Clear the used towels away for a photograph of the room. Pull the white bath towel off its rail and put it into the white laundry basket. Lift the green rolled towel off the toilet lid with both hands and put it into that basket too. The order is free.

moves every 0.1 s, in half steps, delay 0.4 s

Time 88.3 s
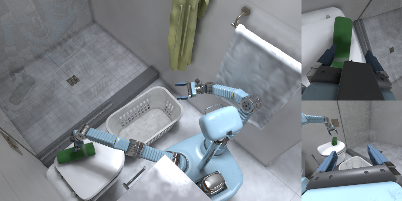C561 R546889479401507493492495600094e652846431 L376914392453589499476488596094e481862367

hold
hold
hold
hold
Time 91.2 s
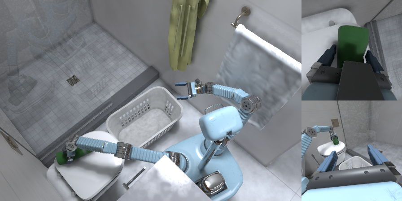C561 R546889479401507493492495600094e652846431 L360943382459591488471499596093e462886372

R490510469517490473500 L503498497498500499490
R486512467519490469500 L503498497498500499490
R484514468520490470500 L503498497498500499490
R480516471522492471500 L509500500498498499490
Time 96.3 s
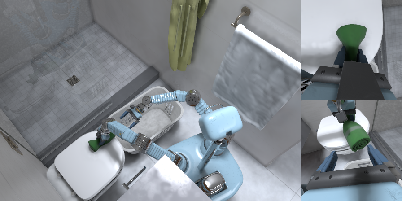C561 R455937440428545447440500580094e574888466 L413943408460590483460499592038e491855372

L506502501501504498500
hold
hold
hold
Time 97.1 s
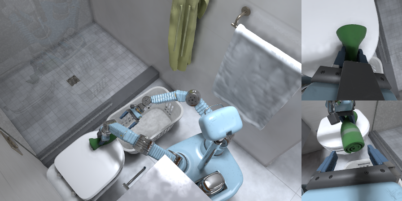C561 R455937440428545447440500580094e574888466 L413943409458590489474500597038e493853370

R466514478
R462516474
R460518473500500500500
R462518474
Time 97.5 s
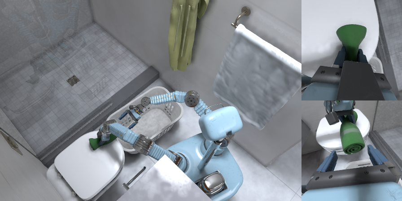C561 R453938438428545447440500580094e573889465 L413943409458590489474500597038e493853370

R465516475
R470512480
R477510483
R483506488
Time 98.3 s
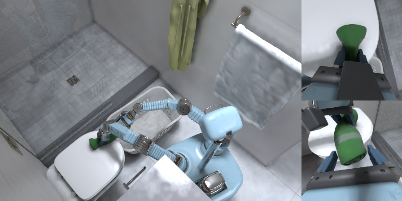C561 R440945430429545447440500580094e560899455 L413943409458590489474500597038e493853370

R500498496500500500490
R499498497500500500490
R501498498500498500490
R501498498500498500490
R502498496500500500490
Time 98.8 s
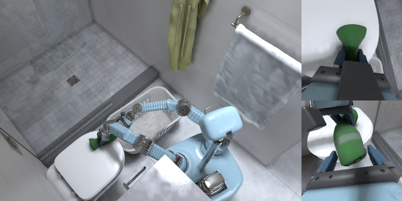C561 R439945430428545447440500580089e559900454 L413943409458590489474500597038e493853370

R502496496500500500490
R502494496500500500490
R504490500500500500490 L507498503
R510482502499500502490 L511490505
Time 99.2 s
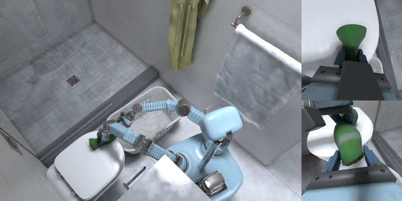C561 R439946430429545447440500580070e558901453 L413943409458590489474500597038e493853370

R515472505499498502490 L519476507
R521460507500498500490 L524464509
R526456514500500500490 L528456520
R529454522500502500490 L528454530503500499500
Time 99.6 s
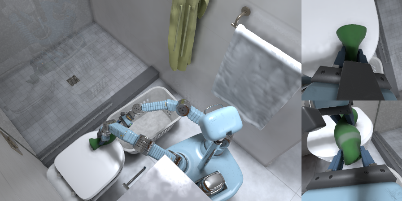C561 R439945430428546447441500580052e559900454 L413943409458590489474500597038e493853370

R531468534501504498490 L527464546503500497500
R531482543502508496500 L524480557506502496500
R531504556501510494500 L522502576507502494500
R530520564502512492500 L519520583510500493500
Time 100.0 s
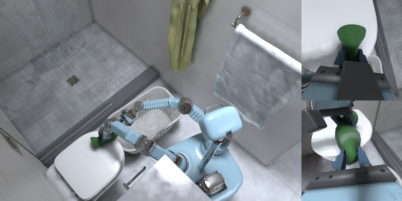C561 R442940431429546447440500580037e562895456 L416939410459590489474500597038e496852369

R529536571503512493500 L519538592510500492500
R529544571503514493500 L520548591510502492500e458530549
R530548569504514491500 L523556588509502491500
R531552567504512491500 L524564582507500490500
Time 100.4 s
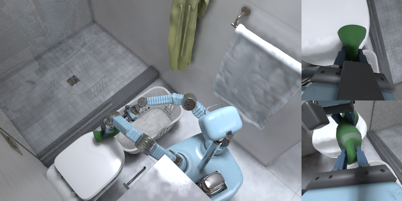C561 R448936440427548451444500583032e568889459 L421934422461592492475498597038e495852371

R531556563504510491500e513518524 L527570576507500490500
R532560561506510492500e511520525 L528578568505500489500
R531564552507510490500e508520521 L530580560505500489500
R531568547507510490500 L530586554503500488500
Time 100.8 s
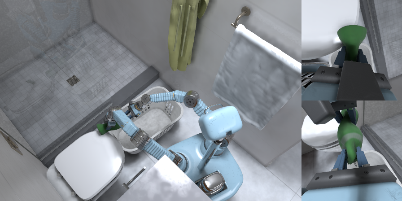C561 R453945454426553459453501588031e572889464 L424944439466594497475494597038e488857381

R531574543505508489500 L531590547503500488500
R531578538505506489500 L532590541501500487500
R531582532505506489500 L532592535501500487500
R531584529507504490500 L531596532501502487500
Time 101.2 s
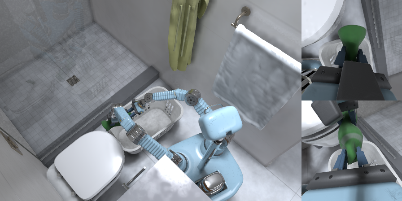C561 R459957465427559467459501591031e575891468 L429959453473596499474493596038e482865392

R530584525507504490500 L533596528502502490500e474562538
R532584521505502489500 L535596525502500490500
R534588518505502489500 L535596520502500490500
R533588515505502489500 L536596519502502490500
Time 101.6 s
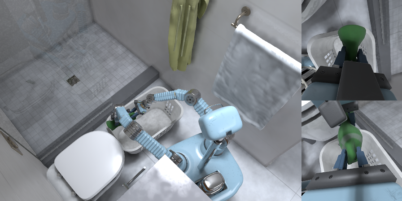C561 R464970473429565472464500593031e575896471 L434975460480598500474495596038e477875402

R534590513505502489500 L535598514502502490500
R535588510505502489500 L536594512502500490500
R536590508505502489500 L540596509502500490500
R537590506505502489500 L541596508504500491500
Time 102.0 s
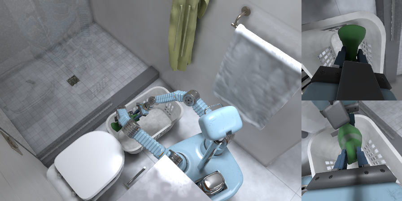C561 R471989478434571477466499594031e574902473 L441998466488599501474496596038e472887409

R539590502503500488500 L541596506504500491500e489576519
R539588500505500489500 L540594503504500491500e489580515
R540588499504500491500 L543592502504500491500
R543588498504500491500 L544594500504500491500
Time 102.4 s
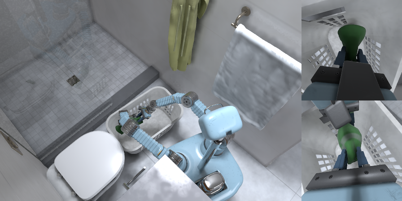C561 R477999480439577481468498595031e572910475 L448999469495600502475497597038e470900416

R543586498502500490500 L545592499503500493500
R542582495502500490500 L543586498505498494500
R540576494504500491500 L544578496505498494500
R536568494503498493500 L540570494
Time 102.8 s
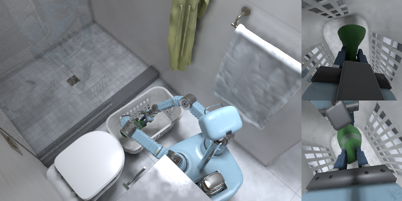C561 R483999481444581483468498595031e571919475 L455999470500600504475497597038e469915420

R529554494503498493500 L533558495504500495500
R524542496 L525542498
R517526497502500496500 L517526497503498497500
R512516497 L512516497
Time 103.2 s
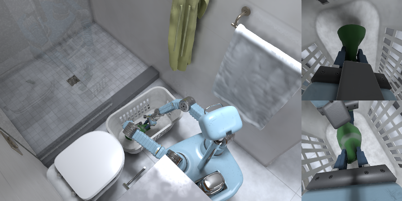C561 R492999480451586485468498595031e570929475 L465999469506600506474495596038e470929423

R505506498
L503500499
hold
hold
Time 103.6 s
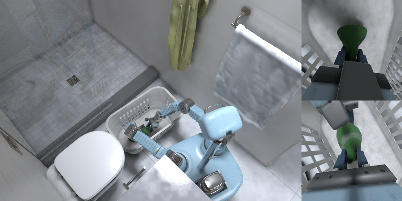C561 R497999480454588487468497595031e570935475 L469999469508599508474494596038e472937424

R499496497500500500540
R499496497500500500540
R501496498500500500540
R500496500500500500531
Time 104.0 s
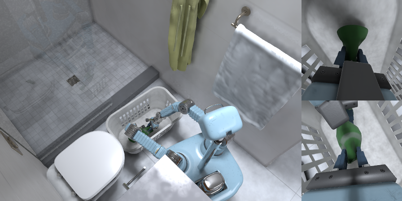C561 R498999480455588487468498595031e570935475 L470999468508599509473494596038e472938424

hold
hold
R502496501 L500498500
R504486502 L502500501497498501500
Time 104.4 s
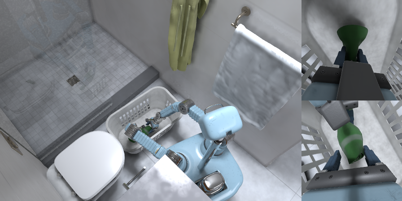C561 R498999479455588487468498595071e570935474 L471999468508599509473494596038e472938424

R507472503502500501500 L502502501495496502500
R513450506504500502500 L503504503492494507500
R518434508505500503500 L504506506489490510500e529512529
R525412514507500503500 L506506507483486514500
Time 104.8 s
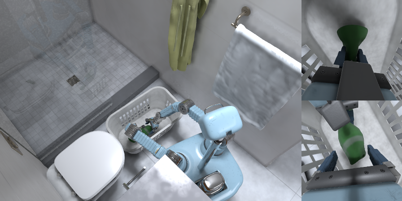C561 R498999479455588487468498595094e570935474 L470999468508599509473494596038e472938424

R531400519510500502500 L505506509479482517500
R535388525512502503500 L507504510478482519500
R537388526514502502500 L505504509480482519500
R537386526518504504500 L504506511480480519500
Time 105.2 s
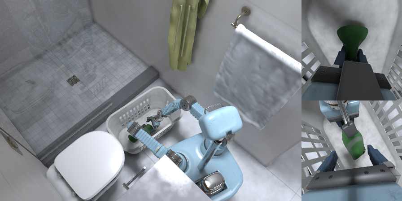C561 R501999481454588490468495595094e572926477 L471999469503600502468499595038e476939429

R537386526521504507500 L504506511477480520500
R538386528523506508500 L502506510477480520500
R537386530523506508500 L503506508478482519500
R535384529524508509500e549408470 L503508508481484518500
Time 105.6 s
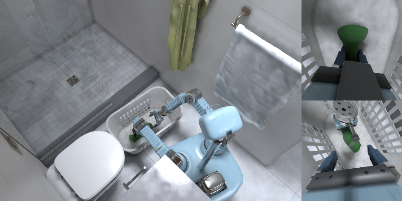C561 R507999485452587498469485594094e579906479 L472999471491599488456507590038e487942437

R535384529525508512500e550412463 L501510507484486515500
R534384527527510513500e550418459 L502508505490488513500
R532388526527510513500e550426457 L501506503494492508500
R528398521525510512500 L500506500497496505500
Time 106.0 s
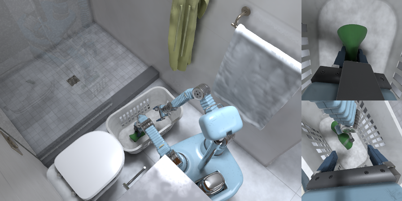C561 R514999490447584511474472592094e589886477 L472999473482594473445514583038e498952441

R523416517520508509500 L499506497
R517438512515506507500
R511458509511504505500
R506478505
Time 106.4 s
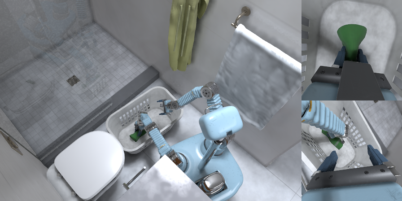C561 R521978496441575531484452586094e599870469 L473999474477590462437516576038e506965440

hold
hold
hold
hold
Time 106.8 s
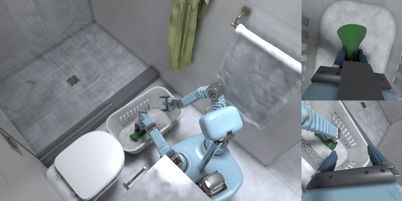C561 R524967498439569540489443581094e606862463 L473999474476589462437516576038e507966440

hold
R497498501
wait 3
R504486500503502503500 L501506498503500499540
R509470504506504505500 L501506498503500499540
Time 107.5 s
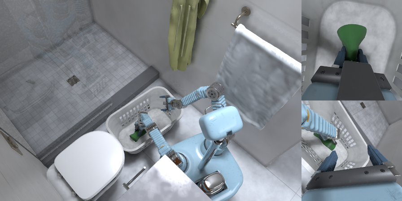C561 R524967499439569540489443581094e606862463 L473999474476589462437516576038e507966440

R515448507512506508500 L499504497500500500540
R519428511517508510500 L499500497500500500529
R527404513525512514500 L498488499
R534386518529514518500 L501472498
R536376517530516520500 L502452496
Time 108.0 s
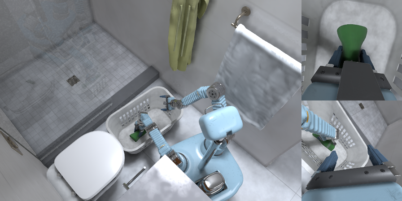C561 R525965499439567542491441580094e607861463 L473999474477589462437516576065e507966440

R539370516532518521500 L503432493
R541370512534518522500 L503412488502502501500
R543370511535518520500 L501394483503504499500
R546372510532518521500 L498384479503506499500
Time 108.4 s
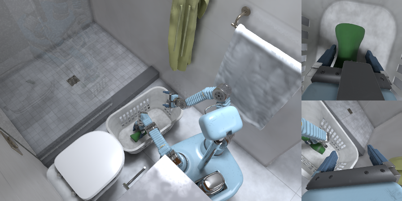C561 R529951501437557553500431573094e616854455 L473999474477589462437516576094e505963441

R545372507532520521500 L497380479503508499500
R548372506531520523500 L494380475503512499500e485366484
R547374502532520521500 L491380472503514499500e488370474
R551376499532522521500 L489380471504516500500e491376467
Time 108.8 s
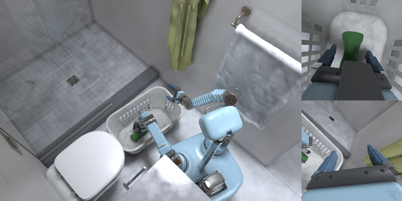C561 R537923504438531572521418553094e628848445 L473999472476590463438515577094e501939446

R554376498531522523500 L487380470504518500500
R555376495529522524500 L488384468504518500500
R558378494529524524500 L488386464505518498500
R560378490529524524500 L488390455505516498500
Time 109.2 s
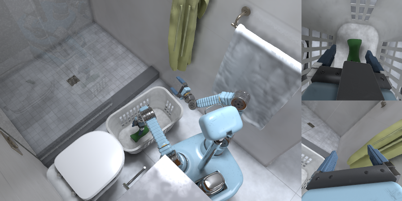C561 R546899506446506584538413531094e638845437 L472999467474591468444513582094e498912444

R560382488527524523500 L486398445504516500500
R564382485527526523500 L484408435504516500500e494412418
R566382482526526525500 L482414424504516500500e492416406
R567384478523526526500 L481420417504518500500
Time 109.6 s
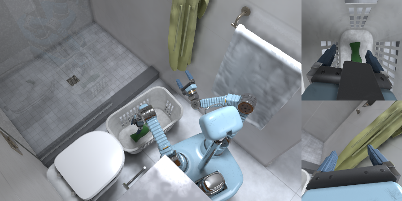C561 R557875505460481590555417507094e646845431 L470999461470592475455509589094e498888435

R570388477521526525500 L481422412504518500500
R572388473521526527500 L481426412504516500500
R574392472520526529500 L484432416504514500500
R575394471519526531500 L485440427504512500500
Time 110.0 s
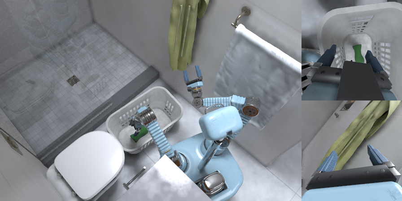C561 R570852503480460590566427483094e652845426 L467992449468593482465506594094e497869418

R576396469517526530500 L488450440504510500500
R579396466516524532500 L490462456502508501500
R581398462515524533500 L494474471
R582402461515522535500 L498486486500502500500
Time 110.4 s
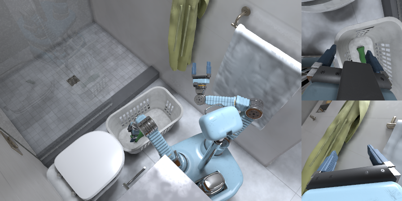C561 R583830498504447585573444462094e656846423 L463977432467594490476502597094e498856396

R580406460513520534500
R583410459511520534500
R578416459511518534500
R568428463508514530500
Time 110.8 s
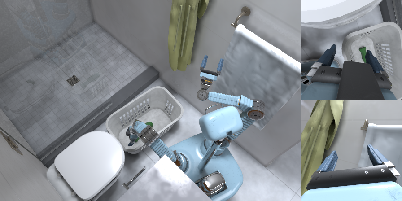C561 R599810492530442576575465444094e657846422 L461970423466594494482500598094e500851382

R556442469508510526500
R541458477505508518500
R527472484503506512500
R513484491
